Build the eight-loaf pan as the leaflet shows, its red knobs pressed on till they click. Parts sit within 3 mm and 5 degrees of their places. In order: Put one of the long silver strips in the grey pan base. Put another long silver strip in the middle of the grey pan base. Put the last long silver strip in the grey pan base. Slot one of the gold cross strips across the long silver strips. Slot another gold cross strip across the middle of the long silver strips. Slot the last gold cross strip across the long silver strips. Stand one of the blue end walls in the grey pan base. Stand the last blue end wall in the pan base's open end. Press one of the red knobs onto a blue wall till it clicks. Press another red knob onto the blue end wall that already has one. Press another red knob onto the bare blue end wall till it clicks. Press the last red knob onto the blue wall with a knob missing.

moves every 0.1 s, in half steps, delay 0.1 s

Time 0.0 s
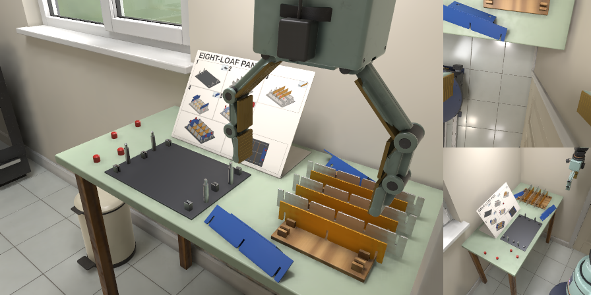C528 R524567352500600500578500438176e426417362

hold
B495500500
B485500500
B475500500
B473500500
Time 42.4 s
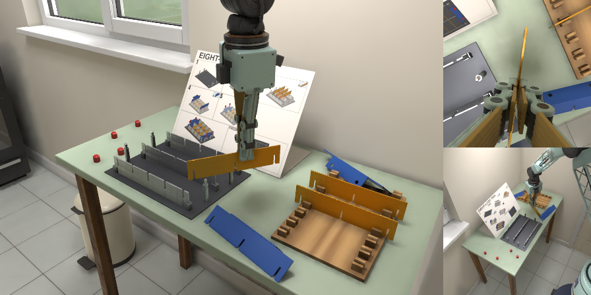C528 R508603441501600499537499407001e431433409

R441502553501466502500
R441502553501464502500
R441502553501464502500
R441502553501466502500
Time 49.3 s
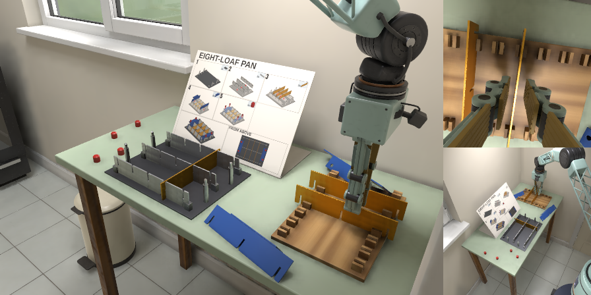C528 R570620412500600500440500420024e471474392

R500514500
hold
R500498500
R500498500500500500476
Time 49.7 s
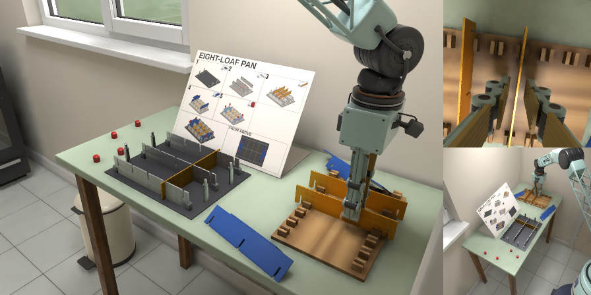C528 R570623412500600500440500420024e471475392

hold
hold
hold
hold
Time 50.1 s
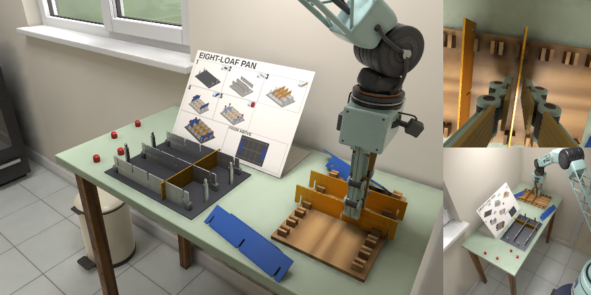C528 R570623412500600500440500420002e471475392

hold
hold
hold
R500480500
R500458500
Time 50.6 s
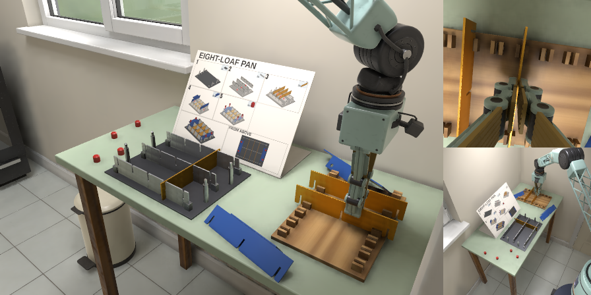C528 R570622412500600500440500420001e471474392

R498430499
R498418501
R485420509499494502500
R470438519499486502500
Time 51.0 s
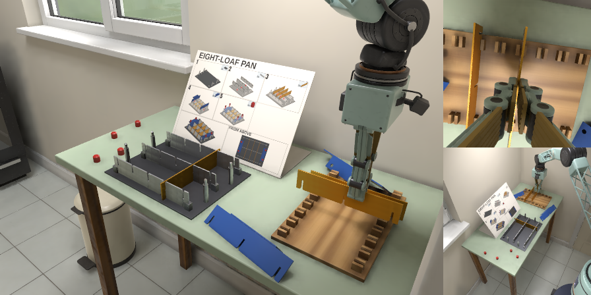C528 R569607412501600500440501420001e465465391

R448468534499478502500
R431488544499470502500
R421500548499466502500
R419500549499464502500
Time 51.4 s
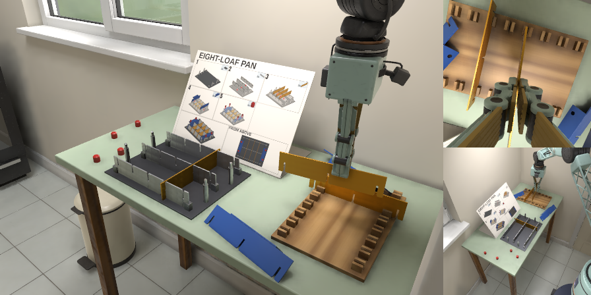C528 R557601420502600500457500410001e456454396

R421502548499464504500
R421502550501464504500
R421502550501464504500
R421500548501464504500
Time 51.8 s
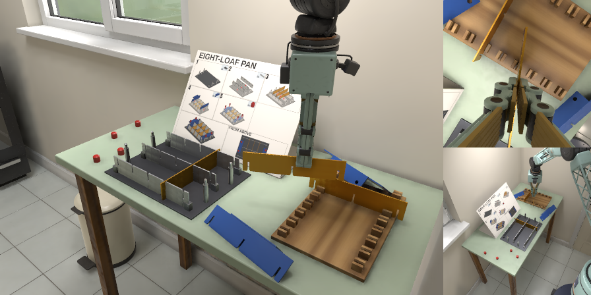C528 R539602431502600500483500401001e446445402

R421502548499466504500
R421502548499466504500
R421502550501464504500
R421502550501464504500
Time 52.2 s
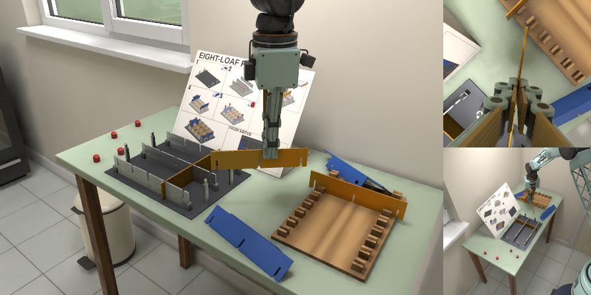C528 R521602441502600499510499401001e437438409

R421502550501464504500
R421502550501466502500
R423502548501466502500
R421500550499464504500
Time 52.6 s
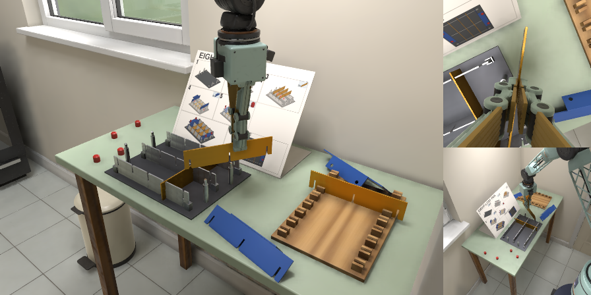C528 R504603452502600500537499407001e428433415

R421502550499464504500
R421502550501466504500
R421502548501466502500
R421504548501466502500
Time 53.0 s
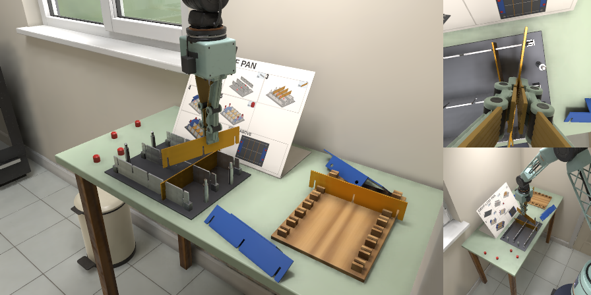C528 R486603463502600499561498421001e419429422

R426508545501468504500
R438514540501472504500
R460526525501482502500
R482532512
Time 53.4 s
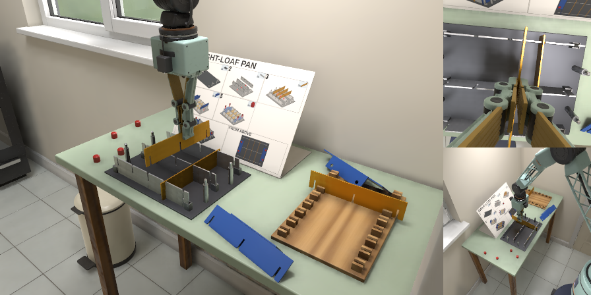C528 R471606472502600499578498437001e413429429

R495522503
hold
hold
R500500500
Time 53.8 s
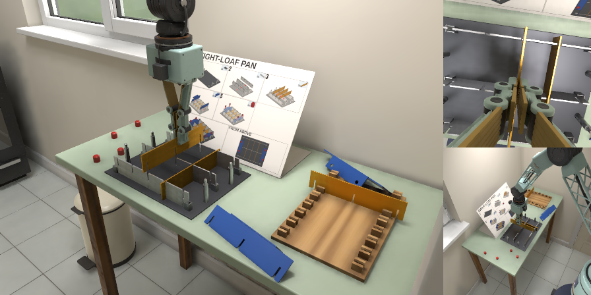C528 R470610473501600500578499438001e414430429

R500502500
R502504501499500502500
R502510501
R502522501
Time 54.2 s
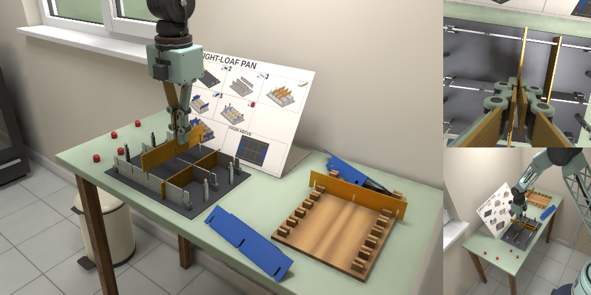C528 R470610473500600500578500438001e416431430

R500532500
R500536500
R498536499
R500534500
